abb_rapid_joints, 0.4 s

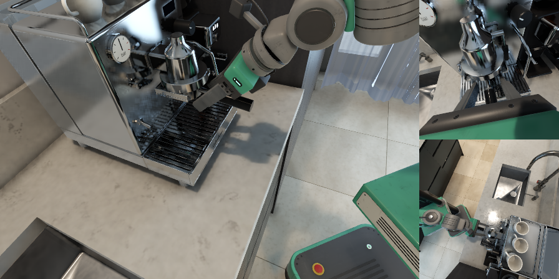R joints -59 -22 43 87 11 27 5, 410 459 192, 50 49 -71, 70 -71 0, 58. Torso joints 521. Camera -6 570 526, 65 -16 -74, -33 -94 -9
MoveAbsJ [-58.7,-21.6,42.7,87.0,11.3,27.4,4.8], vmax, fine, tool0;
g_MoveTo 57.7;
Set_torso [521.4];

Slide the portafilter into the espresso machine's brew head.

MoveAbsJ [-61.1,-30.3,39.1,91.7,14.3,34.9,3.5], vmax, fine, tool0;
